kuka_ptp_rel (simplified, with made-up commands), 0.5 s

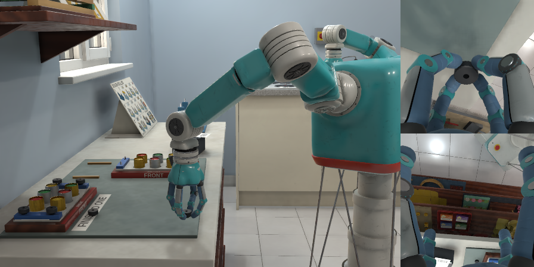R joints 82 81 -42 137 120 -102 -10, 281 -266 258, 0 0 -100, 0 100 0, 126, tips 0 -73 123, 72 0 123, 0 72 123, -72 0 123. L joints 72 126 -107 112 -77 54 -79, 213 625 55, 1 0 -100, 32 -95 0, 21, tips 0 16 122, 17 0 123, 0 -19 122, -17 0 122. Torso joints 394. Base. Camera -506 1372 457, 65 -73 -20, -75 -66 -2

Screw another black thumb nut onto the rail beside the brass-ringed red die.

R: PTP_REL {A1 0.04, A2 -0.05, A3 -0.01, A4 -0.04, A5 0.01, A6 -0.03, A7 0.03}
L: PTP_REL {A1 0.53, A2 -8.59, A3 12.03, A4 -2.47, A5 0.76, A6 9.79, A7 47.59}
L: GRIP(6.2)
